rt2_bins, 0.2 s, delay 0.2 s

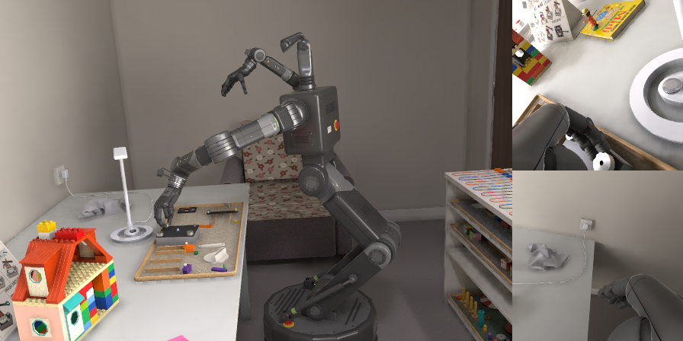R 461 -226 478, -5 41 -91, 99 12 0, 96, tips 15 -12 123, 21 106 124, 4 106 125, -13 107 122, -28 104 102. L 438 493 60, 0 0 -100, -16 -99 0, 17, tips 16 -30 124, 24 -61 125, 6 -62 125, -10 -43 56, -22 -41 51. Base. Camera -648 1992 696, 41 -88 -24, -91 -40 -7

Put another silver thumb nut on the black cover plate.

0 128 128 128 128 128 128 0 128 128 128 128 128 128 128 128 128 128 128 128 128 128 128 128 128 127 128 128 128 248 128 128 128 128 128 128 128 128 128 128 128 128 128 128 128 128 128 128
